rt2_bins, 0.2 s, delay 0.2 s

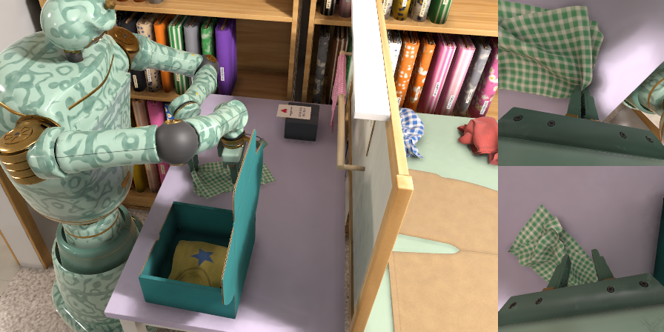R 474 70 65, 7 0 -100, 1 -100 0, 40. L 324 127 22, 6 -5 -100, -93 -38 -3, 4. Base. Camera 663 -865 944, -12 74 -66, 99 16 0

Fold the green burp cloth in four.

0 117 124 128 128 129 99 162 128 128 128 128 128 128 252 128 128 128
